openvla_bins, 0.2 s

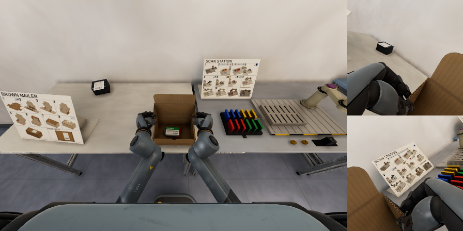R 120 5 625, -45 -25 86, 84 -43 32, 1, tips 18 39 123, 24 58 126, 6 55 125, -13 50 120. L -110 3 623, 47 -25 85, 83 44 -33, 1, tips 19 -39 124, 24 -58 125, 6 -55 125, -13 -52 120. Base. Head 0 51. Camera 672, 0 -63 -78

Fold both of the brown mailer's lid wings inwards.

126 143 129 138 126 123 1 128 128 128 128 128 128 128 128 128 128 128 128 130 143 129 137 131 131 0 127 128 128 128 128 128 128 128 128 128 128 128 128 128 128 128 128
